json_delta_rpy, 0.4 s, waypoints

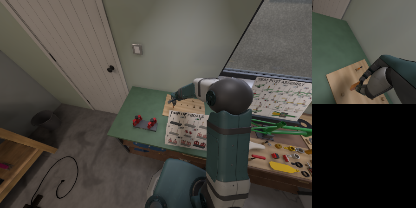R 549 297 188, -3 -9 -99, 82 57 -8, 2, tips 15 34 124, 16 58 125, 7 45 62. Base. Head 25 52. Camera 8 205 858, 56 26 -79, 42 -91 0

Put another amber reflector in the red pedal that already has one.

{"arm": {"position": {"x": -141.1, "y": 78.1, "z": 39.0}, "rotation": {"roll": -1.6, "pitch": 1.3, "yaw": 17.3}, "grip": 0.00, "thumb": {"thumb_x": 1.0, "thumb_y": 10.4, "thumb_z": -3.0}, "index": {"index_x": 1.5, "index_y": -10.0, "index_z": -3.2}, "middle": {"middle_x": 0.0, "middle_y": 0.0, "middle_z": -0.1}}, "base": {"forward": 0.1, "left": 0.0, "turn_left": 0.0}}
